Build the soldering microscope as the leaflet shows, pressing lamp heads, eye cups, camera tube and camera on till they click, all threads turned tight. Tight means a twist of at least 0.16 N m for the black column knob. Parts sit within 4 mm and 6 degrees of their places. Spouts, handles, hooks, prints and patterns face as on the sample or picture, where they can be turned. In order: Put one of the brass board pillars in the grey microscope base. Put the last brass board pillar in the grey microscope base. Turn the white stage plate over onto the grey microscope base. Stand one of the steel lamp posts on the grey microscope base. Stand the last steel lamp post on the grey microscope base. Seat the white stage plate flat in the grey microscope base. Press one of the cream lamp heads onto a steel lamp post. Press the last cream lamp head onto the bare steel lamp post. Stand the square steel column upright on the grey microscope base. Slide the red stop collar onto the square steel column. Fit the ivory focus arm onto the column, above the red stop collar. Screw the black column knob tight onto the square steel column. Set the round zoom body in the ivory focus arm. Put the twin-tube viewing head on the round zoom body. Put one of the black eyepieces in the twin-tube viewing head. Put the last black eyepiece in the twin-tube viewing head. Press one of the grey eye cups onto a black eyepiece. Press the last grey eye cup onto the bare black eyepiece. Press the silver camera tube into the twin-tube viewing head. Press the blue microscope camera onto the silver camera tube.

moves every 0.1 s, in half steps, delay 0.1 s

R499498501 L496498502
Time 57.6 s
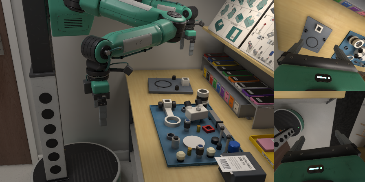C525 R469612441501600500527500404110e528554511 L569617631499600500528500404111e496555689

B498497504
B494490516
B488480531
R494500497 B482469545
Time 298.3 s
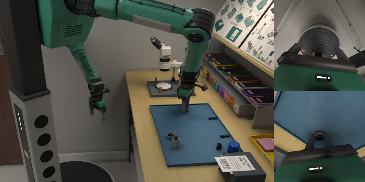C525 R560671557500600499452499412034e551549492 L441714603499600500568501427111e396608666

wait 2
R496476499
R490452502500500497500
R466438512501496493500
R437434523500492489500
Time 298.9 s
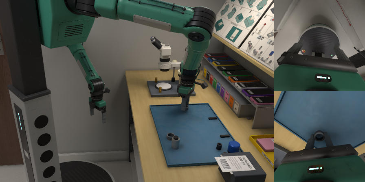C525 R560666557500600500452500412034e551547490 L441714603499600500568501427111e396608666

R418430538500490483500
R408428548499486477500e509484528
R408426556499484475500e514486552
R411426562499486475500e515496572
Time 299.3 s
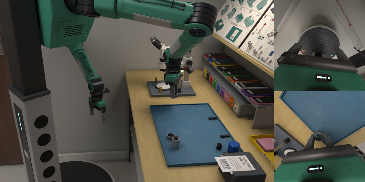C525 R544651564513599500459505409034e551543490 L441714603499600500568501427111e395608666

R414424565498486476500e515496589
R420420567496486475500e513494609
R423418570496486475500e506490627
R426418573496486475500e497484640
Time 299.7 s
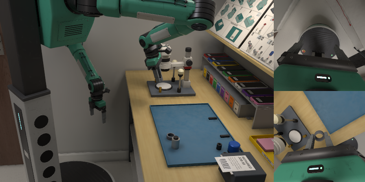C525 R526635578531595501471511405034e554541508 L441714603499600500568501427111e396608666

R433414577495486473500e487476647
R437414578494486475500e474472646
R441412582494486475500e464464642
R450408588494488475500e455456634
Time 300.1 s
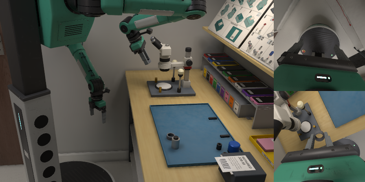C525 R511617595549587502484512402034e552536539 L441714603499600500568501427111e396608665

R461410590494488475500e449448617
R474412591494488475500e442422605
R495422589492490476500e436406588
R516436584492490479500e442404561
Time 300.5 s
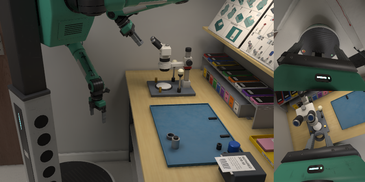C525 R503597614564576504495509401034e541523566 L441714603499600500568501427111e396607665

R540468565495492485500e464432529
R556500542498496490500
R556520520
R543526505
